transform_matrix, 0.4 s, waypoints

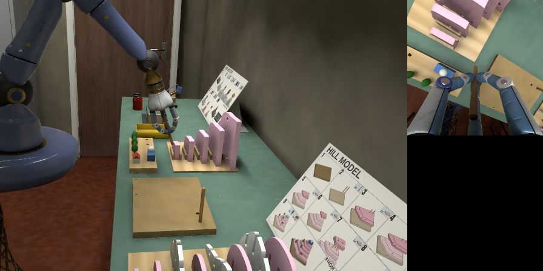R 529 92 172, 31 4 -95, 3 -100 -3, 5, tips 0 -11 146, 9 5 146, -9 5 146. Base. Camera 412 -1070 617, 19 91 -36, 98 -17 9
matrix: 0.950 0.030 0.311 0.529 0.019 -0.999 0.039 0.092 0.312 -0.031 -0.950 0.172; gripper: 0.005; thumb: 0.000 -0.011 0.146; index: 0.009 0.005 0.146; middle: -0.009 0.005 0.146
base: 0.000 0.000 0.000

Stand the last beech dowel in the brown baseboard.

matrix: 0.963 0.026 0.267 0.565 0.025 -1.000 0.009 -0.054 0.268 -0.002 -0.964 0.162; gripper: 0.000; thumb: 0.000 -0.003 0.142; index: -0.001 -0.001 0.140; middle: 0.001 -0.001 0.140
